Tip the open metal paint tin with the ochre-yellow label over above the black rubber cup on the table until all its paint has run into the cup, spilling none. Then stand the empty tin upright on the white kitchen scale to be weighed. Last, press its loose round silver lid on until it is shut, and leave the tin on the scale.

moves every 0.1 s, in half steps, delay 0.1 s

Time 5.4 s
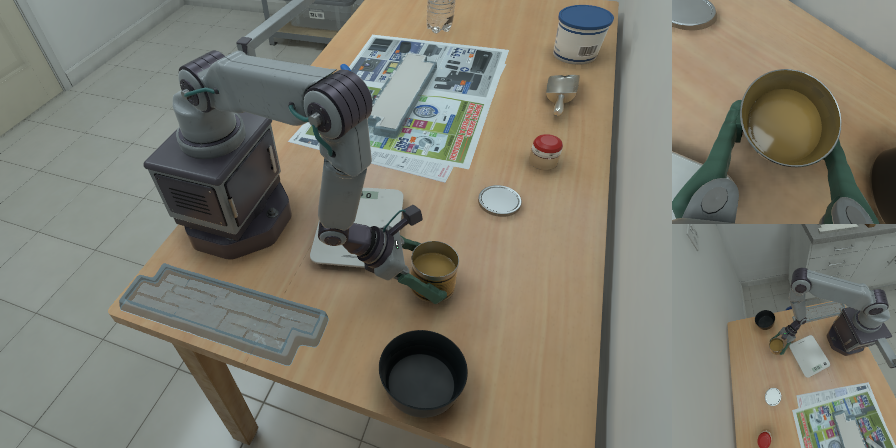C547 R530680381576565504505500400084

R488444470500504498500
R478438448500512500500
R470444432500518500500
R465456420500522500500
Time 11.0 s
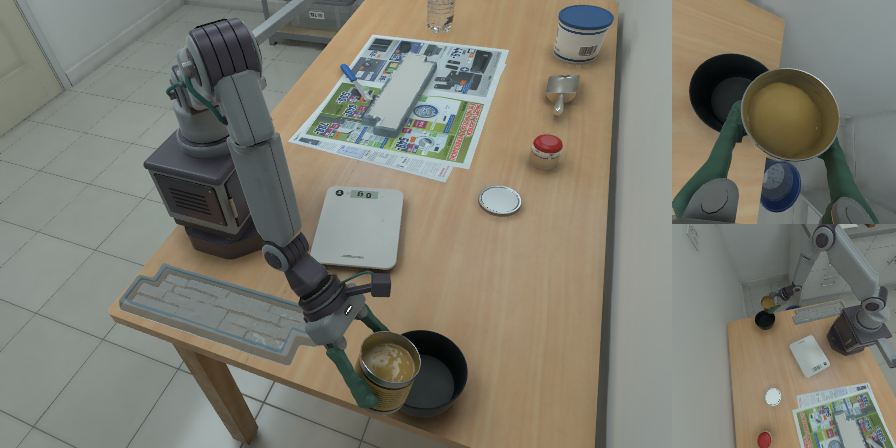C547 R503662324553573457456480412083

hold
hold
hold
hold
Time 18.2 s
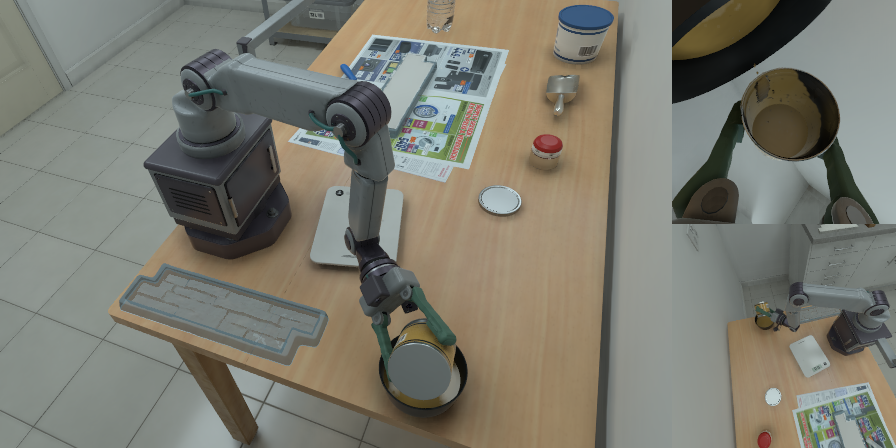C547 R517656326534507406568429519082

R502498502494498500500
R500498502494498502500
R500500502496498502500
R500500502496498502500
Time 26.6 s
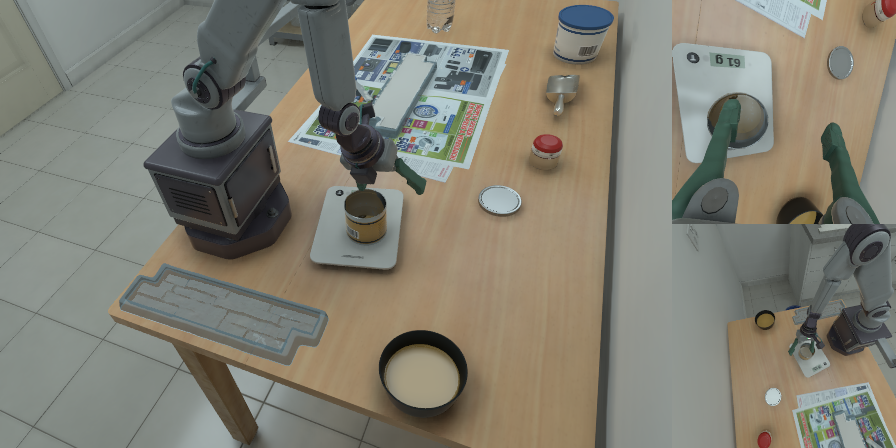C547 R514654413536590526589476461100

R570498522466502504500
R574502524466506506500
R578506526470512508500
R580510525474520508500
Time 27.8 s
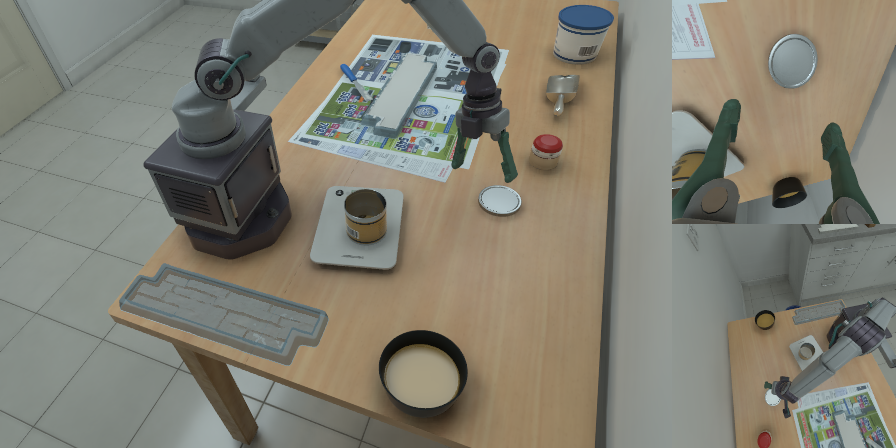C547 R560664428511598481571479432100

R550548522518526506500
R546550518520524506500
R534548514518520504500
R520544510516514504500
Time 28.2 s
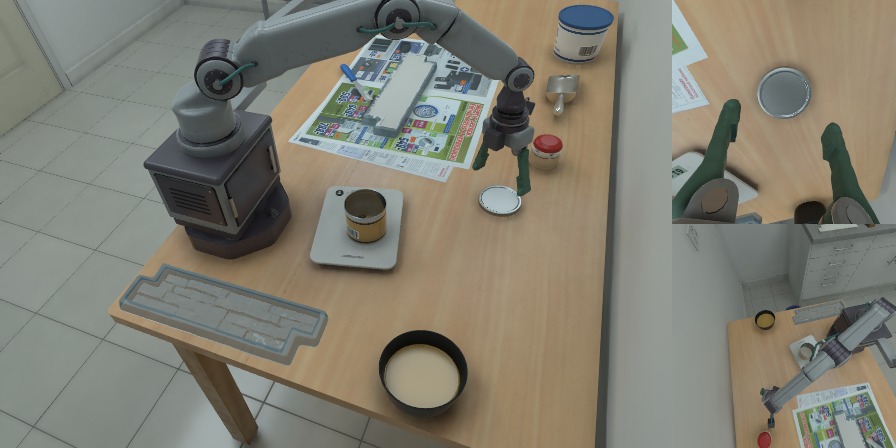C547 R570674432502600493556493418100

R510532504510510502500
R506520502506506502500
R504508500
hold
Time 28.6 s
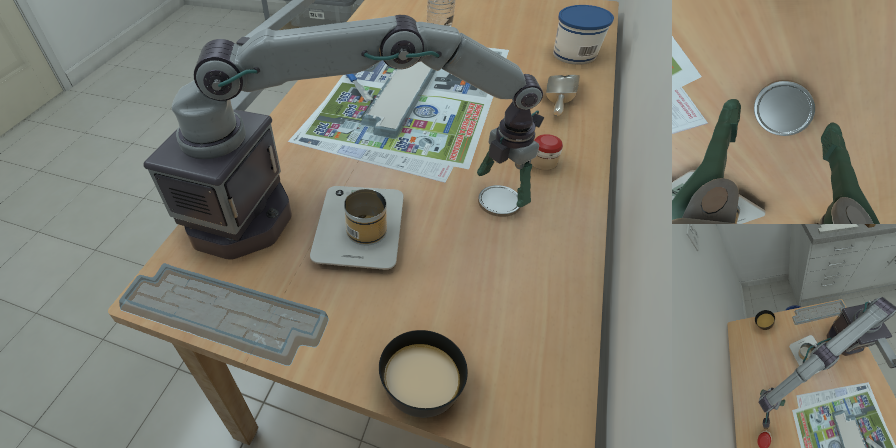C547 R572680433500600500551500414100

R500500500
hold
hold
hold
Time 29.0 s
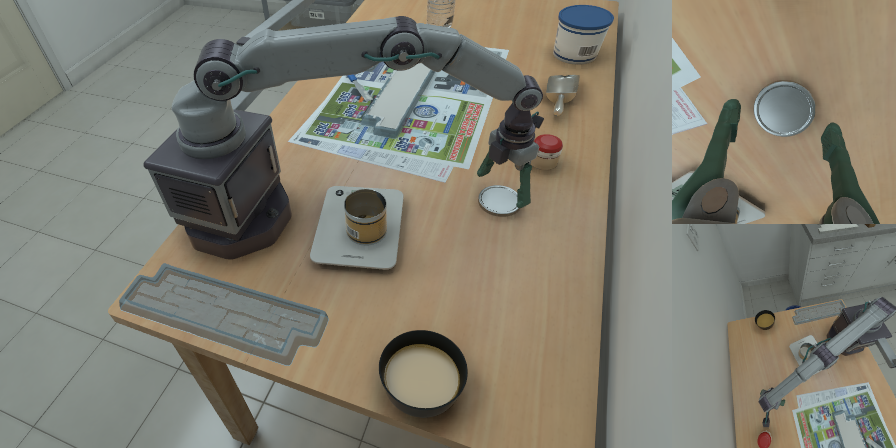C547 R572680433500600500551500414100

R500508500
R500516498
R498526498
R498532500
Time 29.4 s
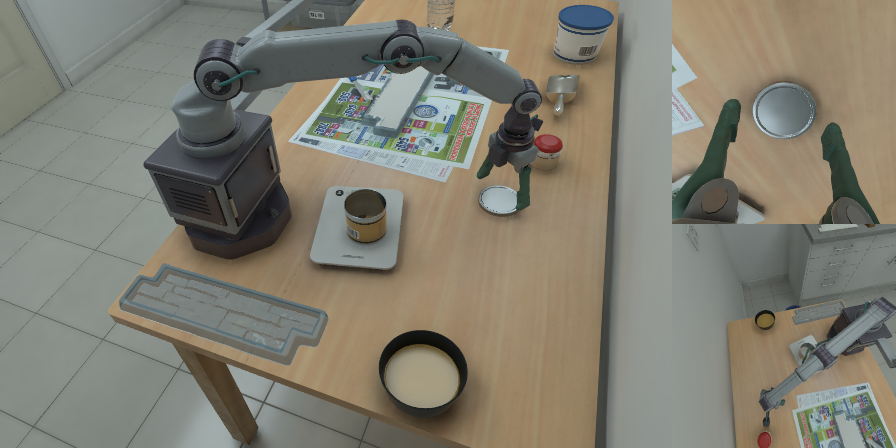C547 R572683433500600500551500414100

R500530500
R500524500
R500516500
R500510500
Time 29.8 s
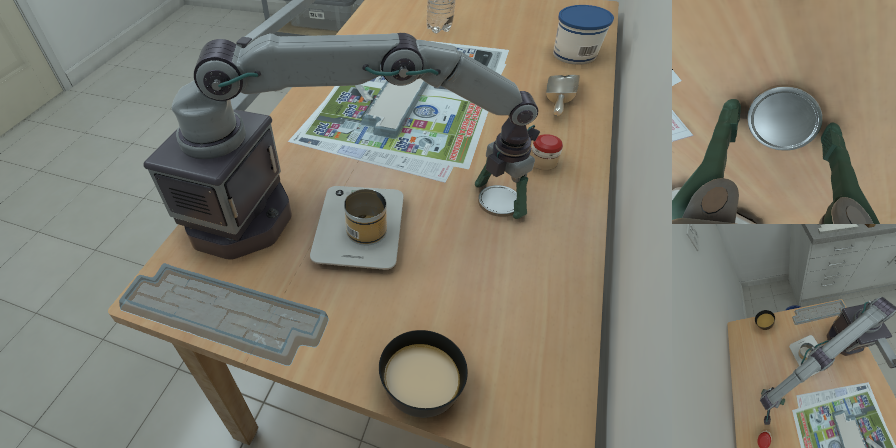C547 R571688433500600500551500414100

hold
hold
R502500500500500500475
hold
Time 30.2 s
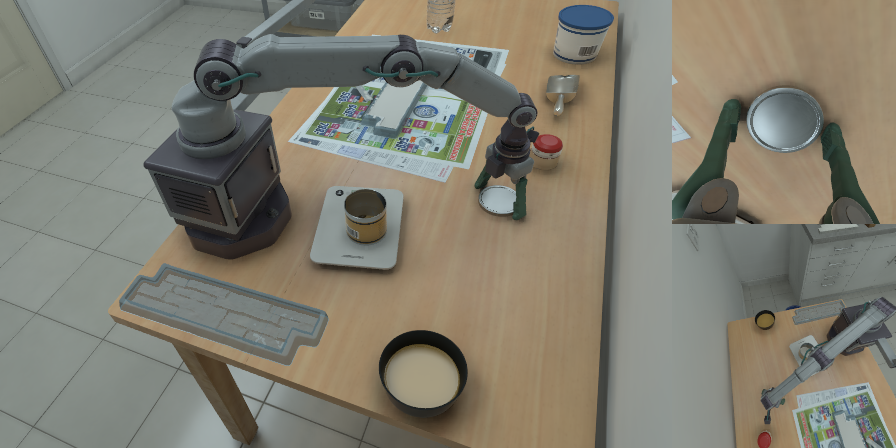C547 R571689433500600499551499414100

hold
hold
R498502500
hold
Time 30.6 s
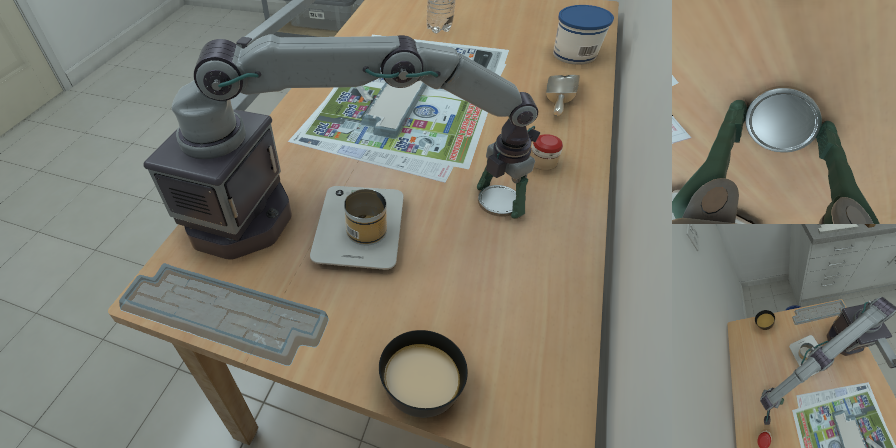C547 R572689433500600499551500414088

hold
hold
R498488500
R496470500
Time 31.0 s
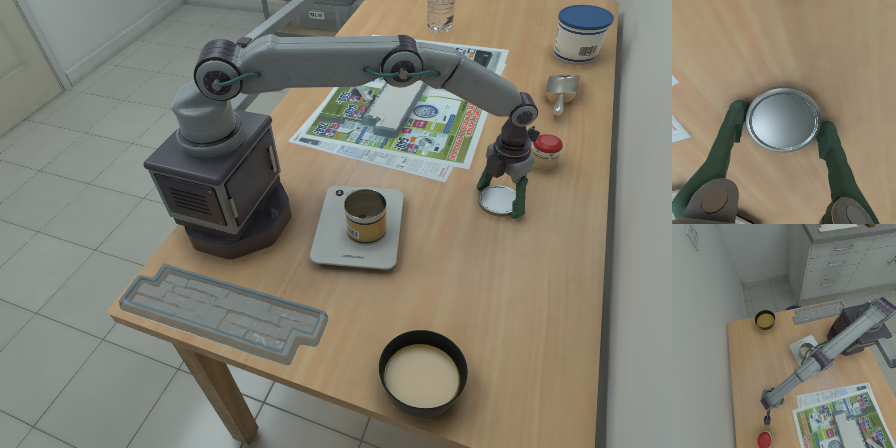C547 R572689433500600499551500414088

R488442496
R476422494500504500500
R460416490500506500500
R446422488500508502500
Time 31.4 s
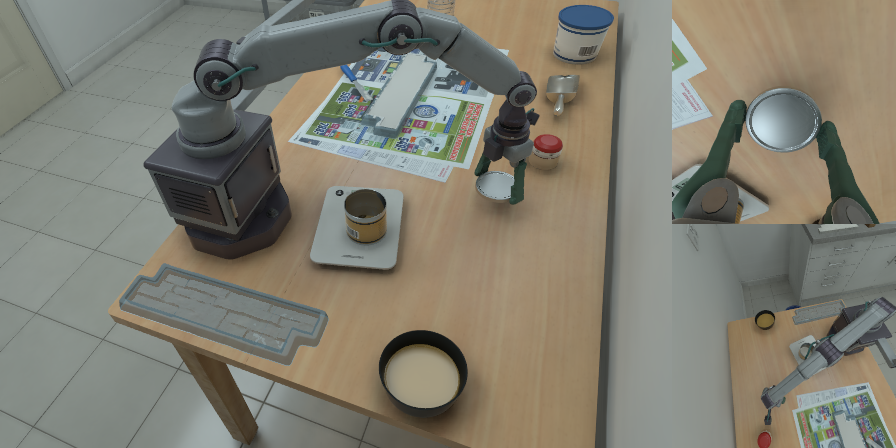C547 R568675432501600500549499413088

R432432484500512502500
R420438481500514502500
R410446479500516502500
R406456479500516502500
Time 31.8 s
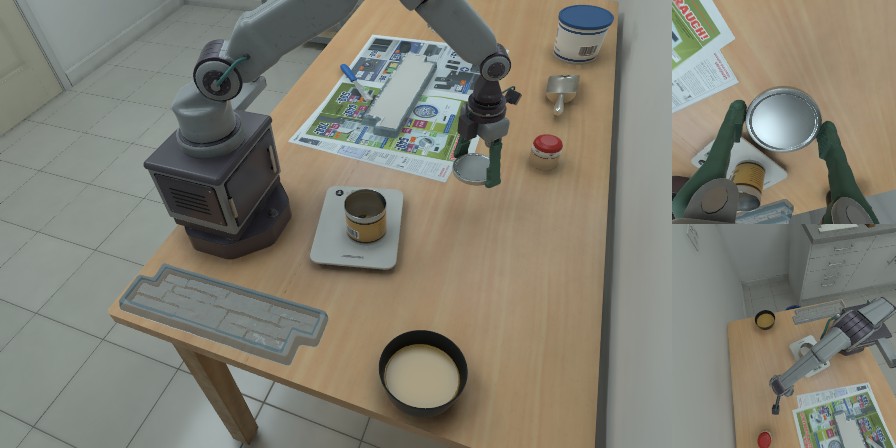C547 R553661429501600500542499409088

R402466477500514502500
R398472475500514502500
R400480477500514502500
R402488477500512504500
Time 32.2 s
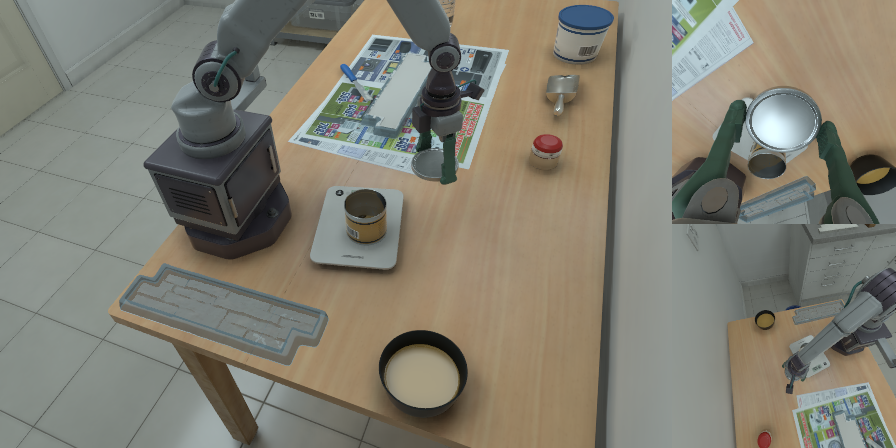C547 R531653425501600500532499405088

R412496479500508504500
R428500482500504502500
R450502488
R468504492
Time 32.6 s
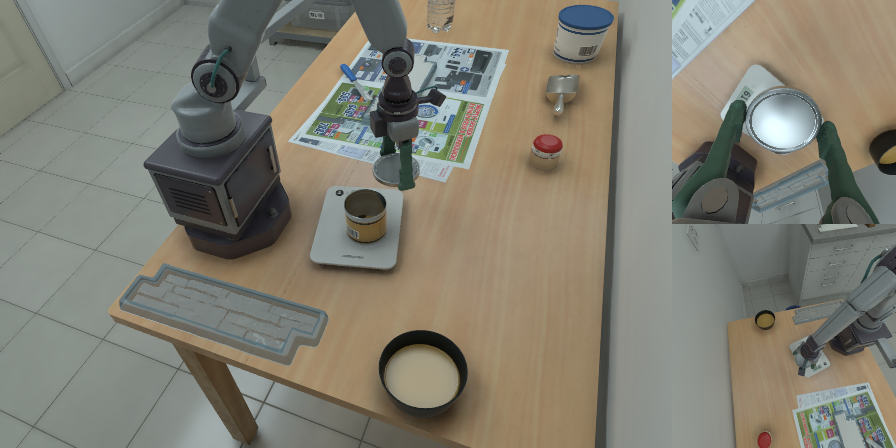C547 R514652421500600500527500404088

R484502496
hold
R500500500
hold
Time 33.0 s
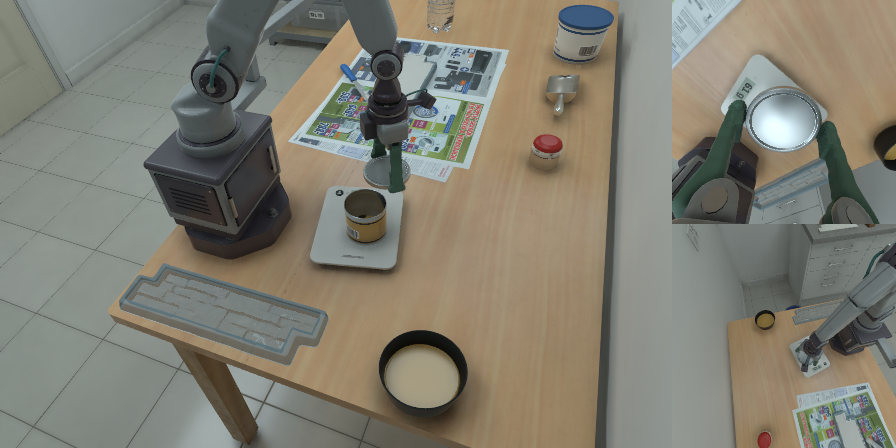C547 R511653420500600500527500404088

hold
R492504494
R482506488
R470512480498502500500
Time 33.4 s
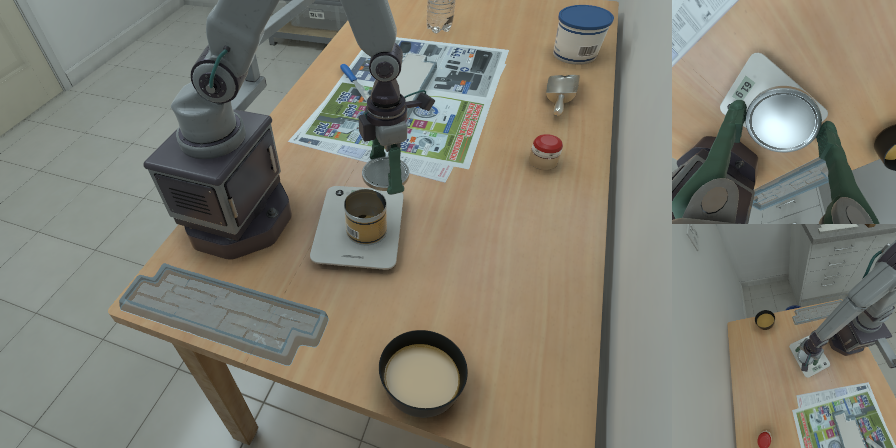C547 R510653420500600500527500404088

R464516476
R464522478
R470524480
R478526486
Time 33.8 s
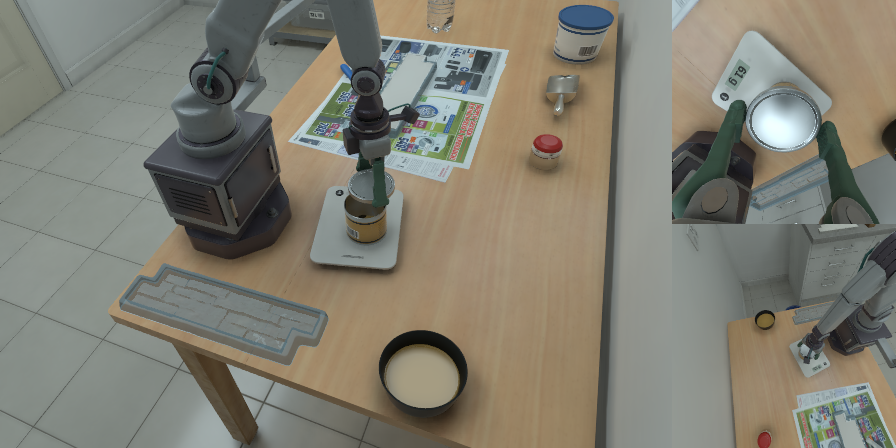C547 R503657415500600500526500403088

R486526490
R494522496
R498518498
R500512500
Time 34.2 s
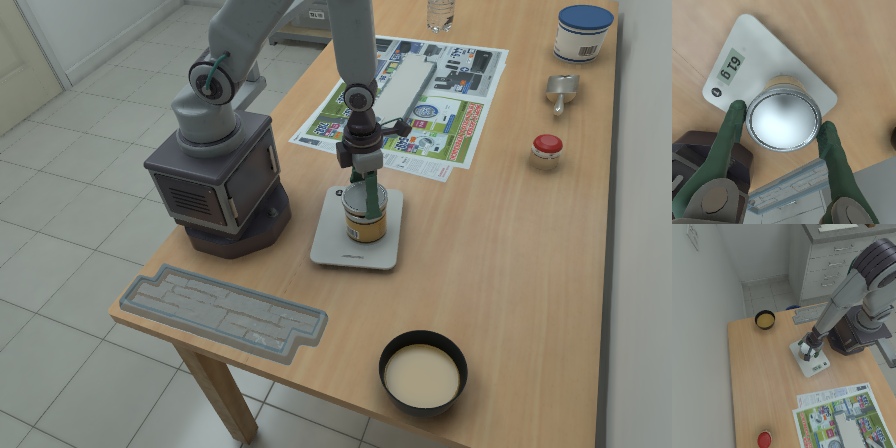C547 R500662414500600500526500403088

R500506500
hold
hold
hold
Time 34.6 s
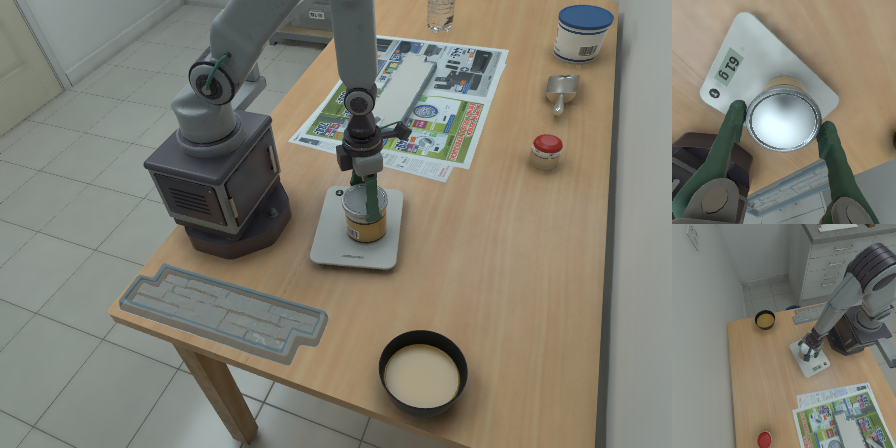C547 R500664414500600500526500403088

R500502498
R500506498
R500508500
R500508500
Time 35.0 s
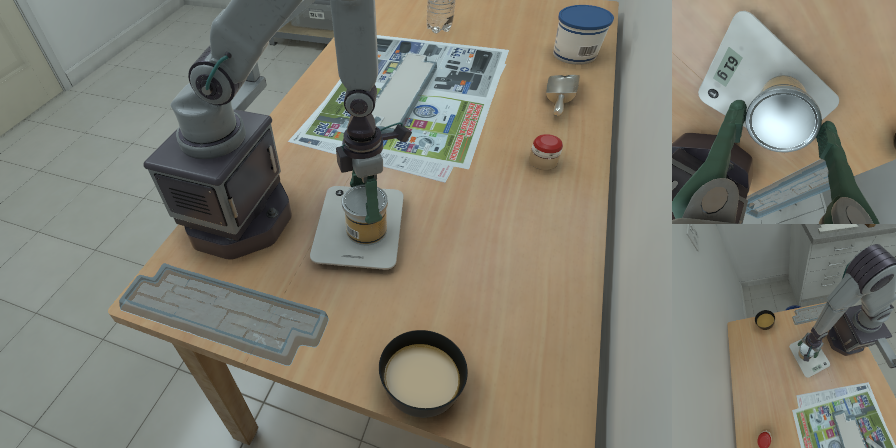C547 R500664413500600500526500403088

R500508500
R500508500500500500500
R502506500
R500506500
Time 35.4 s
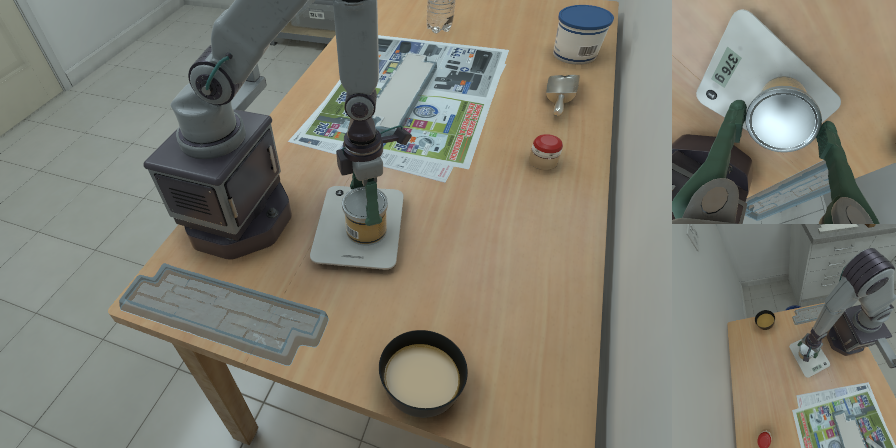C547 R500666413500600500526500403088

R500508500
R500512500
R500512500
R500500500
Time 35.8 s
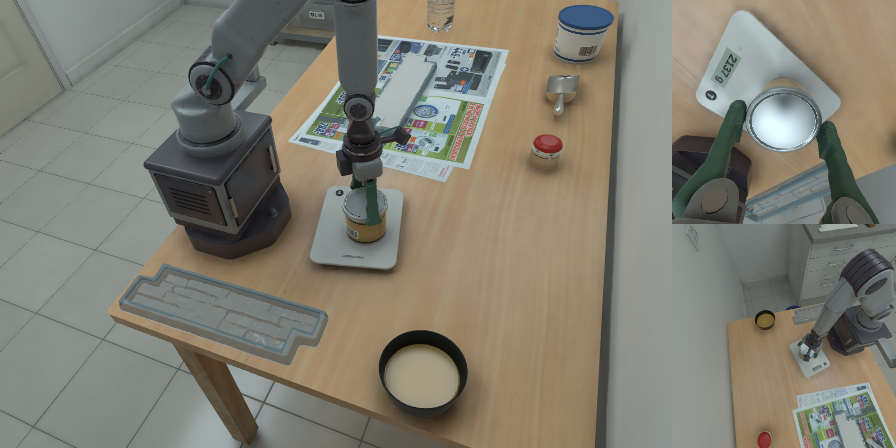C547 R500666414501600500526500403088

hold
hold
hold
hold
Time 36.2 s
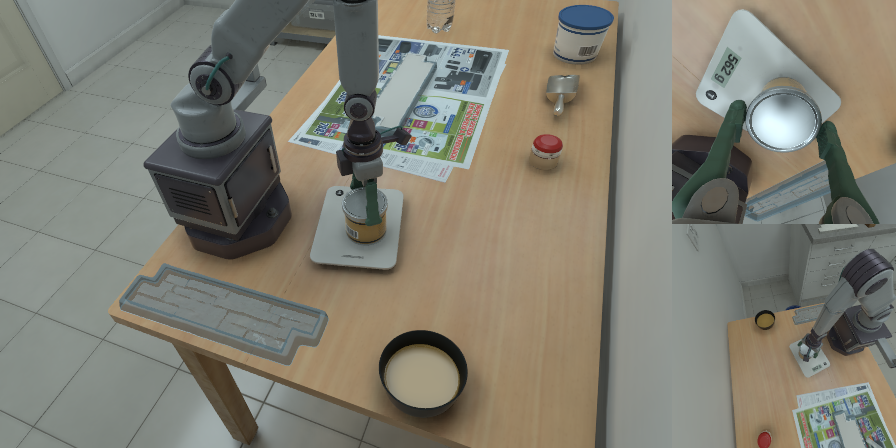C547 R500666413500600500526500404088

hold
hold
hold
hold
